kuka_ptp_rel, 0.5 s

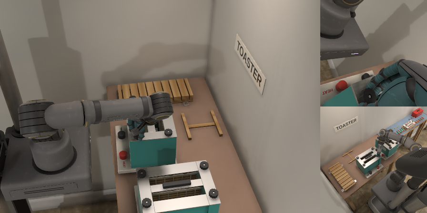R joints -89 -45 -88 106 -11 91 -108, 340 -60 167, 0 0 -100, -44 90 0, 22, tips 13 22 104, 18 57 105, 4 57 105. Torso joints 531. Base. Camera 271 -900 1009, 13 75 -65, 99 -16 0

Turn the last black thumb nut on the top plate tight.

PTP_REL {A1 7.36, A2 2.39, A3 2.73, A4 3.90, A5 3.49, A6 -7.11, A7 6.44}
GRIP(2.2)
SET_thumb({thumb_x 2.7, thumb_y 27.6, thumb_z -10.2})
SET_index({index_x -0.8, index_y -20.2, index_z -7.1})
SET_middle({middle_x -0.2, middle_y -11.4, middle_z -3.6})
